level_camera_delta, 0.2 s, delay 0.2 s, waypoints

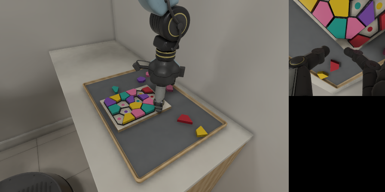R 68 366 435, 0 100 0, 24 0 97, 34, tips 0 -30 176, 30 124 158, 0 28 178, -30 124 157. Camera 444, 1 62 79, 100 -2 0

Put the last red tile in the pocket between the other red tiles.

R596507477500503501501t500500500i500502499r500500500
